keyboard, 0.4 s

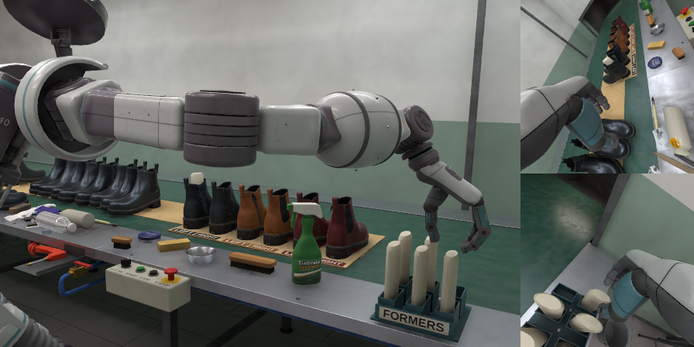R 409 292 953, -3 99 11, 85 8 -51, 44, tips 21 26 153, 29 90 154, 5 90 154. L -691 191 1841, 2 96 26, -100 1 3, 60, tips 21 -17 153, 30 -98 155, 6 -98 154. Base. Camera 1253, 0 16 99, 100 -1 0

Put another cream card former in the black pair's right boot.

R> d5 f34 w1 x17 thumb 0 10 0 index 0 -9 0 middle 0 -10 0 L> x1
